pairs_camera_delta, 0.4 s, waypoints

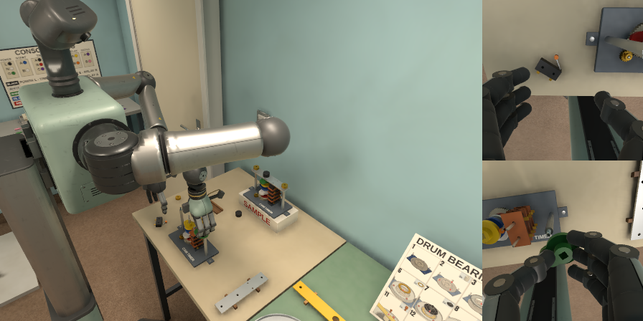R -139 241 1065, 3 87 49, 59 38 -71, 18, tips 0 -18 145, 23 14 146, 0 18 148, -23 12 146. L -336 180 1249, 0 84 54, 57 44 -69, 73, tips 0 46 145, 23 -45 147, 0 -44 147, -23 -44 146. Base. Camera 939, 0 -85 -53

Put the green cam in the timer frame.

R: position x=-23 y=-25 z=+26 rotation rx=+0.1 ry=-21.7 rz=-13.6 grip=-15 thumb thumb_x=+0 thumb_y=+2 thumb_z=-1 index index_x=+0 index_y=+0 index_z=+0 middle middle_x=+0 middle_y=-5 middle_z=-2 ring ring_x=+0 ring_y=-1 ring_z=-1 | L: position x=-26 y=+36 z=+46 rotation rx=-0.2 ry=+20.8 rz=+13.0 grip=+1 thumb thumb_x=+0 thumb_y=+0 thumb_z=+0 index index_x=+0 index_y=+0 index_z=+0 middle middle_x=+0 middle_y=+0 middle_z=+0 ring ring_x=+0 ring_y=+0 ring_z=+0 | base forward=+0 left=+0 turn_left=+0.0
